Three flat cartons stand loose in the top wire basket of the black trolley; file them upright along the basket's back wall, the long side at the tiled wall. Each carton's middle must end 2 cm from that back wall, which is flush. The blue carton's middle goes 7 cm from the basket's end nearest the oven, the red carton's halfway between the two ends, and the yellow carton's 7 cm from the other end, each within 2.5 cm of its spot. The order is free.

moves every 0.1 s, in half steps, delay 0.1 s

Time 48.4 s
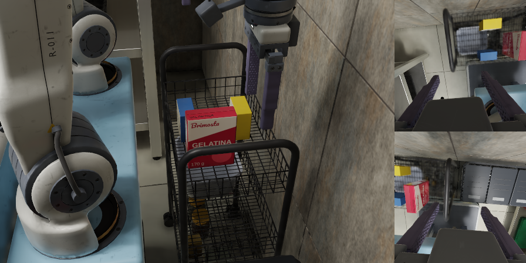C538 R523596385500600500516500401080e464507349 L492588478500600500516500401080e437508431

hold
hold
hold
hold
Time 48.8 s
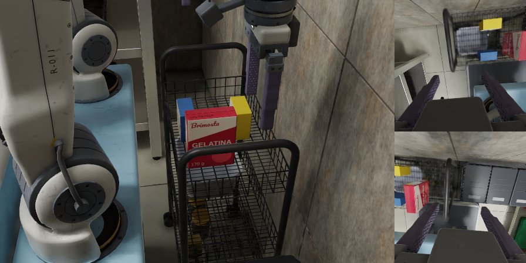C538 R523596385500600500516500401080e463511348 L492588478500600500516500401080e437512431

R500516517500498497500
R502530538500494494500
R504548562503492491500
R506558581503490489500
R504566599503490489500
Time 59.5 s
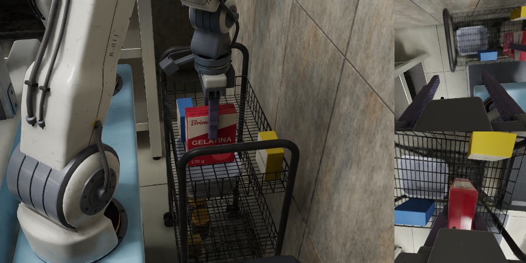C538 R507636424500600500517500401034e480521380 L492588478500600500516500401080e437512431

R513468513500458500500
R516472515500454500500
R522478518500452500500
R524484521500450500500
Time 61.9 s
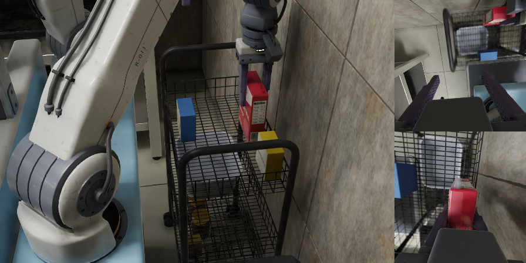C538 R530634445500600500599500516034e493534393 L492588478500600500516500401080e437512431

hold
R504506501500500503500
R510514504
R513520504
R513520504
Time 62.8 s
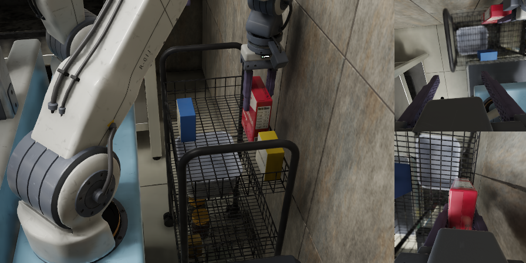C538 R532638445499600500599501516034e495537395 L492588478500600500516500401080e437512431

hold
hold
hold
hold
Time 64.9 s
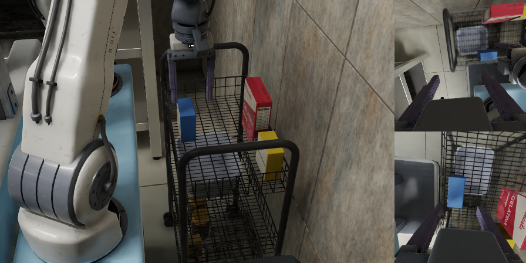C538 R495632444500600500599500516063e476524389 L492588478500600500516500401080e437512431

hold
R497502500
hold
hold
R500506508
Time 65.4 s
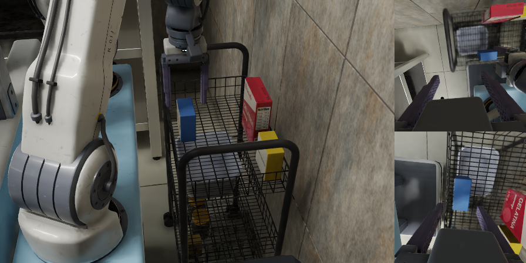C538 R493634443500600500599500516063e475524389 L492588478500600500516500401080e437512431

R499512518
R496520527
R495526528
R497532520
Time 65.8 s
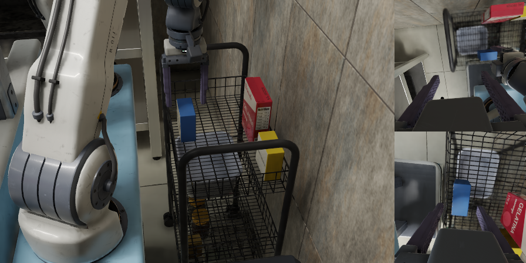C538 R493636446500600500599500516063e475526392 L492588478500600500516500401080e437512431

R500536511
R499528504
R499520501
hold
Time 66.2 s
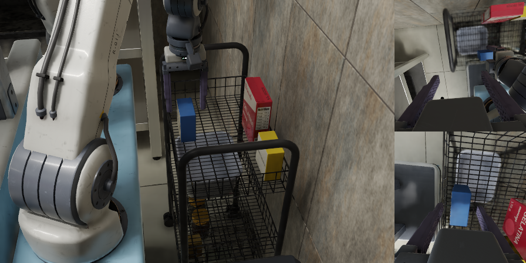C538 R493641448500600500599500516063e476529396 L492588478500600500516500401080e437512431

hold
hold
R500500500500500500468
hold
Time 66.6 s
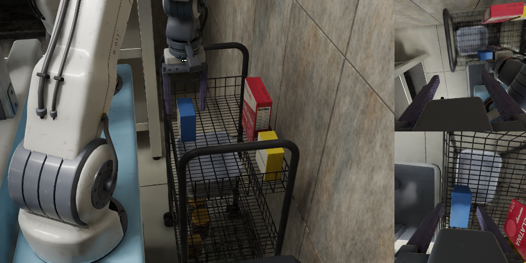C538 R493642448500600500599500516058e476530396 L492588478500600500516500401080e437512431

hold
R500500500500500500494
hold
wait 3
R500486500
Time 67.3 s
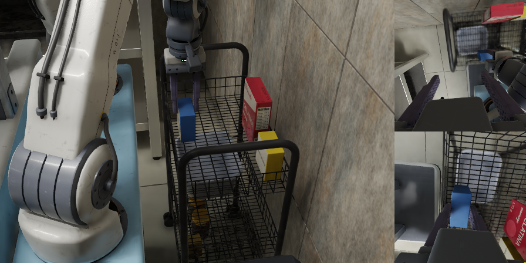C538 R493642448500600500599500516034e476530396 L492588478500600500516500401080e437512431

R504474501501500499500
R521468510506500500500
R544474518510500501500
R567484531511500503500
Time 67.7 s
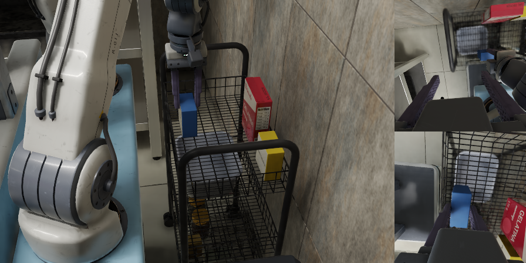C538 R495638449500600501599500516034e476528395 L492588478500600500516500401080e437512431

R583492544511500503500
R591500558510500501500
R594502569506500500500
R592504575499500499500
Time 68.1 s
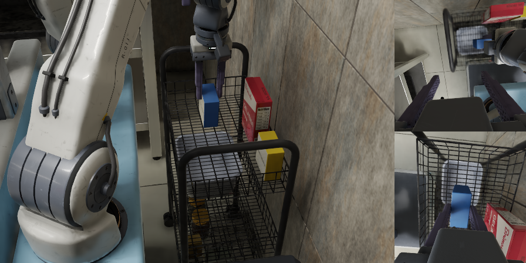C538 R508637457498600507599500517034e482531396 L492588478500600500516500401080e437512431

R585504576493500499500
R572504570489500497500
R558502558489502497500
R536500538491502497500
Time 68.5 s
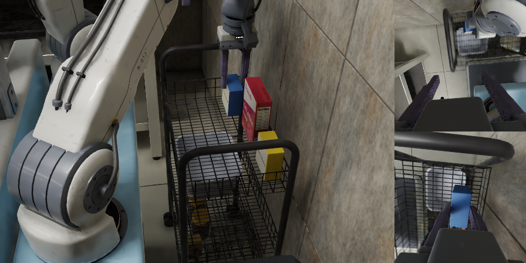C538 R521638469499600503599501517034e490544405 L492588478500600500516500401080e437512431

hold
hold
hold
hold
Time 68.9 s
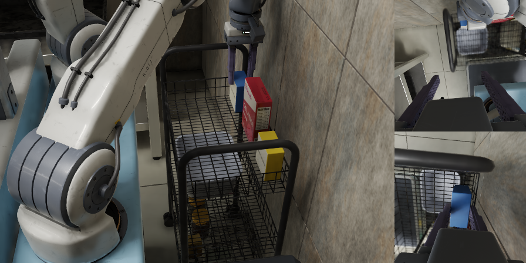C538 R525638472500600500599500516034e493552410 L492588478500600500516500401080e437512431

R506506503
R511514505500498500500
R516520504
R514520503
R510516501
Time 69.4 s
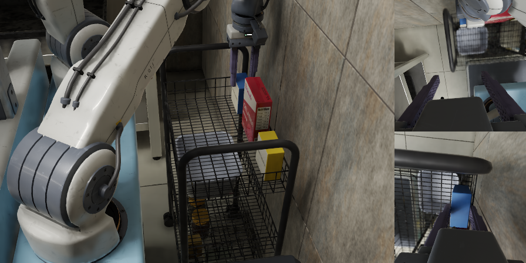C538 R526640473500600500599500516034e494554411 L492588478500600500516500401080e437512431

R504512501
hold
R501504501500500500530
hold
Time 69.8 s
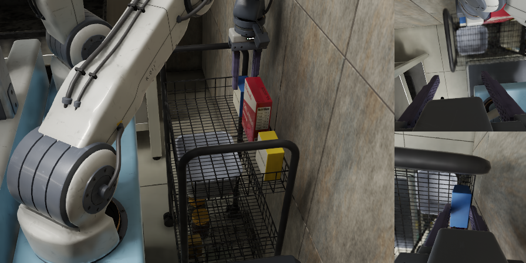C538 R527642473500600500599500517034e495556411 L492588478500600500516500401080e437512431

hold
hold
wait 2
R496482490506498500500
R488464480511498500500
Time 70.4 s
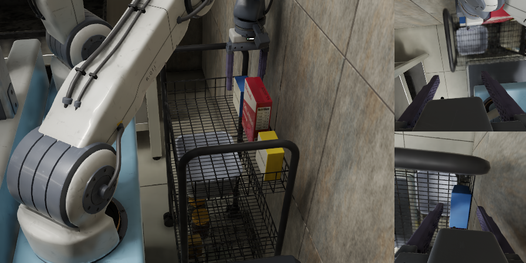C538 R528642473500600500599500517064e495556411 L492588478500600500516500401080e437512431

R475444468518496501500
R465432461523496502500
R451422456526494505500
R441418454527496507500
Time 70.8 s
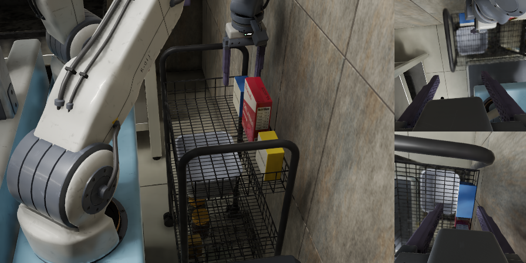C538 R524635469499600509598499518064e492544404 L492588478500600500516500401080e437512431

R433414454527496507500
R427414457526498505516
R427416466521502504500
R429422473517504505500
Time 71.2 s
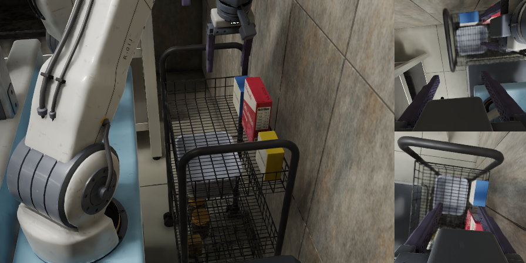C538 R514621462496597524598499520079e484527389 L492588478500600500516500401080e437512431

R436434483513506504500
R446446490509506503500
R466466495
R483482497
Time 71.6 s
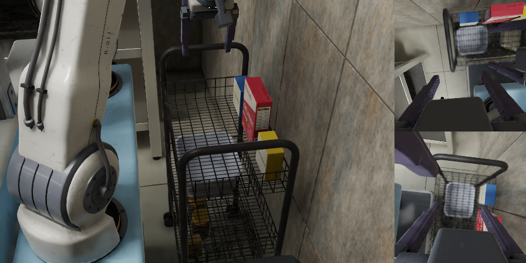C538 R503609458495594533598499518080e476519378 L492588478500600500516500401080e437512431

hold
hold
hold
hold
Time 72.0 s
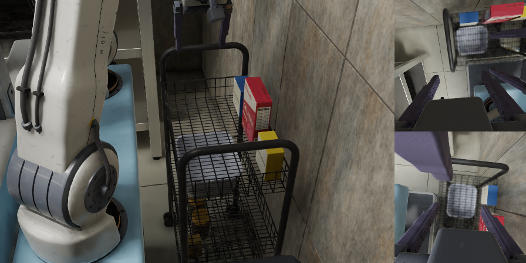C538 R501607458495594533599499517080e474518376 L492588478500600500516500401080e437512431

hold
hold
hold
hold
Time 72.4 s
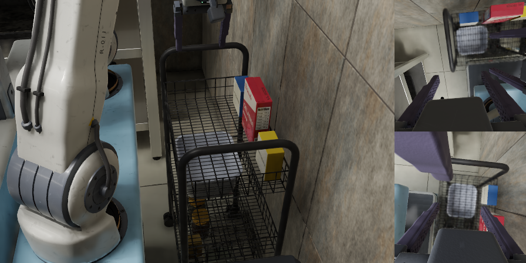C538 R501607458495594533599499517080e474518376 L492588478500600500516500401080e437512431

hold
hold
hold
hold
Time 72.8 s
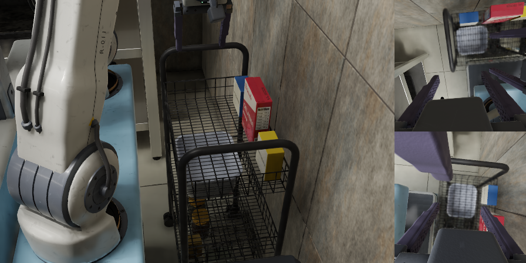C538 R501607458495594533599499517080e474518376 L492588478500600500516500401080e437512431

done
